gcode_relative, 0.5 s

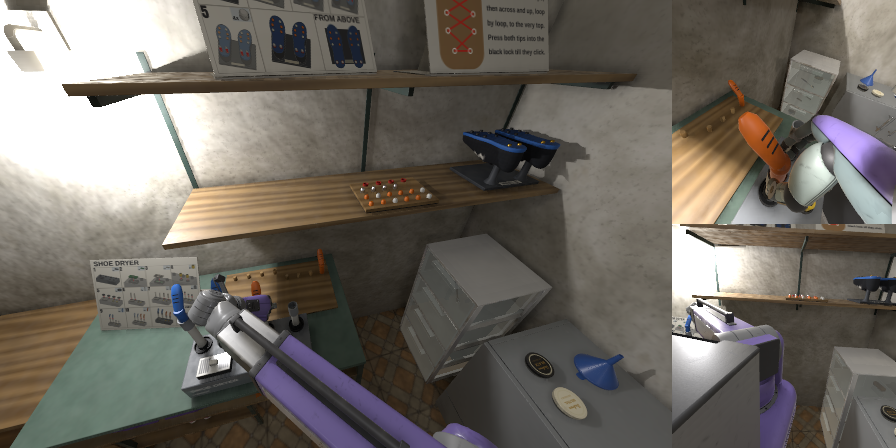R 467 445 245, 35 25 -90, 34 -93 -12, 35, tips 15 22 122, 24 73 123, 6 72 123, -8 31 74, -18 31 68. Base. Camera 42 176 922, 80 2 -60, 3 -100 0

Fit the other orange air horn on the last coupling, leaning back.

G91 G1 X-10.8 Y-8.3 Z5.7 A0.0 B0.0 C0.0 S45.2
M100 (thumb) 0.1 -5.1 0.0
M100 (index) -0.2 4.3 0.6
M100 (middle) 1.0 5.3 0.0
M100 (ring) 0.4 0.2 3.1
